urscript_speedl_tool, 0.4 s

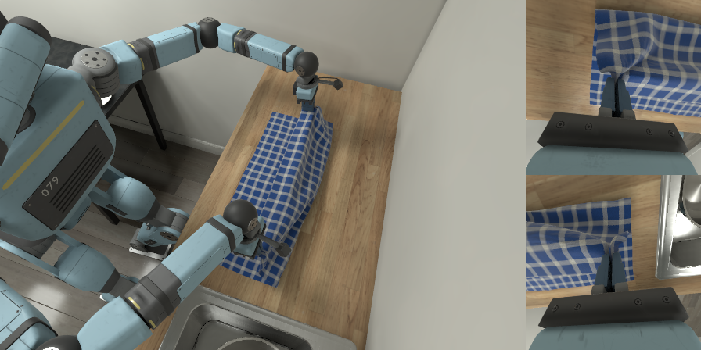R -5 813 296, 18 98 -6, -33 0 -94, 3. L 180 815 822, 17 98 -6, -33 0 -94, 3. Camera 944, 2 84 54, 100 -2 0

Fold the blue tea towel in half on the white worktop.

speedl(in_tool([-0.193, 0.001, 0.096, 0.00, -0.28, 0.00]), a=5) # right
rq_move(242) # right
speedl(in_tool([-0.191, 0.002, 0.098, 0.00, -0.27, 0.00]), a=5) # left
rq_move(240) # left
